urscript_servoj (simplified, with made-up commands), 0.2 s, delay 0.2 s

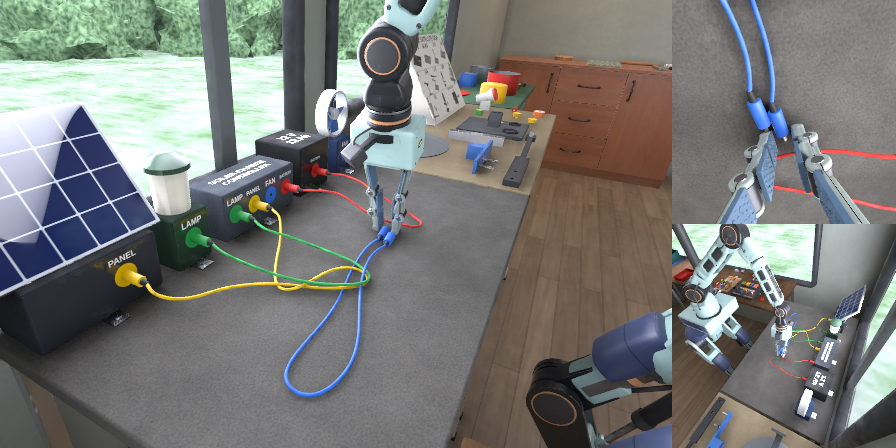R joints -28 44 -22 111 2 29 95, 482 9 26, 2 -25 -97, 100 9 -1, 19. Torso joints 333. Base. Camera 261 608 338, 42 -79 -46, -87 -48 3
servoj([-0.4842, 0.7704, -0.3822, 1.9423, 0.0293, 0.5009, 1.6575])
rq_move(220)
set_torso([0.333])
set_base([0.000, 0.000, 0.0000])

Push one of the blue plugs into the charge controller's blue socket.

servoj([-0.5356, 0.7770, -0.3845, 1.9307, 0.0404, 0.5185, 1.6987])
set_base([0.000, 0.000, 0.0001])
